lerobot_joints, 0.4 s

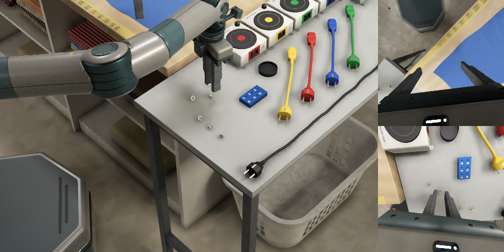R joints 104 22 -107 73 -74 83 25, 723 -146 52, 0 0 -100, 39 -92 0, 24. L joints 101 37 -85 110 103 -98 74, 550 161 129, 0 0 -100, 0 100 0, 128. Torso joints 594. Camera 546 -1374 1235, 6 67 -74, 99 -13 -4
{"right_j1.pos": 103.8, "right_j2.pos": 22.3, "right_j3.pos": -107.1, "right_j4.pos": 72.9, "right_j5.pos": -74.3, "right_j6.pos": 82.5, "right_j7.pos": 24.8, "right_grip.pos": 19, "left_j1.pos": 101.4, "left_j2.pos": 37.0, "left_j3.pos": -84.6, "left_j4.pos": 109.9, "left_j5.pos": 102.7, "left_j6.pos": -98.4, "left_j7.pos": 74.3, "left_grip.pos": 100, "t1.pos": 594.3}

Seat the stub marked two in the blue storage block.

{"right_j1.pos": 103.2, "right_j2.pos": 22.2, "right_j3.pos": -107.3, "right_j4.pos": 72.8, "right_j5.pos": -74.7, "right_j6.pos": 82.1, "right_j7.pos": 24.6, "right_grip.pos": 19, "left_j1.pos": 101.4, "left_j2.pos": 37.1, "left_j3.pos": -84.6, "left_j4.pos": 109.9, "left_j5.pos": 102.7, "left_j6.pos": -98.4, "left_j7.pos": 74.2, "left_grip.pos": 100, "t1.pos": 594.3}
